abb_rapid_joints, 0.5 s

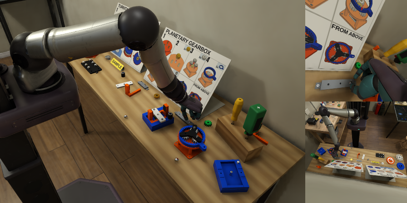R joints 51 71 36 100 42 -34 -64, 555 -202 40, 0 0 -100, 87 -50 0, 7, tips 15 31 124, 15 62 125, 7 44 74, -10 40 66, -22 39 60. Torso joints 855. Base. Camera -17 -722 762, 44 62 -64, 82 -58 0
MoveAbsJ [51.0,71.4,35.8,99.5,41.6,-34.1,-63.6], vmax, fine, tool0;
g_MoveTo 6.6;
Set_thumb [15.0,31.5,124.0];
Set_index [15.3,62.4,125.1];
Set_middle [6.5,43.8,74.3];
Set_ring [-10.1,40.2,65.8];
Set_little [-21.6,39.4,59.8];
Set_torso [854.9];
Set_base [0.0,0.0,0.0];

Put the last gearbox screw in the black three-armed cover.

MoveAbsJ [50.8,73.0,35.4,98.4,40.4,-34.1,-63.3], vmax, fine, tool0;
g_MoveTo 7.2;
Set_thumb [15.1,31.3,124.0];
Set_index [15.0,62.3,125.0];
Set_middle [6.4,43.7,73.6];
Set_ring [-10.2,40.2,65.5];
Set_little [-21.3,39.4,60.0];
Set_base [0.0,0.2,0.0];
